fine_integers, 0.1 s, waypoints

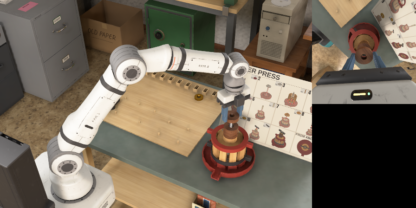R 509 -414 238, 0 -1 -100, 85 -53 0, 53. Base. Camera -603 -826 1303, 63 42 -65, 52 -85 -5
50864,-41414,23777,27423,15236,-93,5280,0,0,0

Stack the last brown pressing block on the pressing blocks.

50889,-41413,19964,27458,15122,-26,4302,4,-8,2
